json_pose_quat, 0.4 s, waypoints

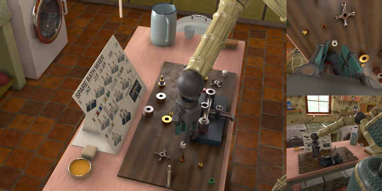R 710 74 943, -1 0 -100, 62 -79 0, 38. Base. Camera 796 1008 1925, 6 -75 -65, -100 -7 0
{"arm": {"position": [0.710, 0.074, 0.943], "rotation": [0.001, 0.945, 0.327, -0.004], "gripper": 0.038}, "base": [0.000, 0.000, 0.000]}

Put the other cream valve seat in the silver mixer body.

{"arm": {"position": [0.715, 0.078, 0.902], "rotation": [-0.001, 0.933, 0.360, 0.000]}}
